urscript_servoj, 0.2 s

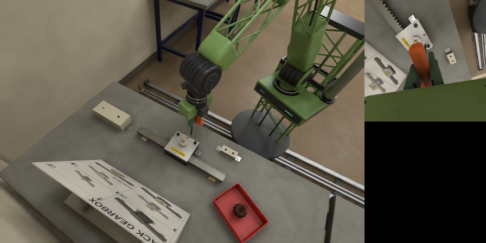R joints -4 28 99 0 53 -94, 820 49 174, 0 0 -100, -99 -14 0, 17. Torso joints 537. Base. Camera 1103 368 763, -35 -48 -81, -84 55 4
servoj([-0.0642, 0.4898, 1.7249, 0.0024, 0.9253, -1.6467])
rq_move(214)
set_torso([0.537])
set_base([0.000, 0.000, 0.0000])

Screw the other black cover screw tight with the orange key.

servoj([-0.0742, 0.4853, 1.7323, -0.0008, 0.9198, -1.9925])
rq_move(255)
set_base([0.000, 0.000, 0.0001])
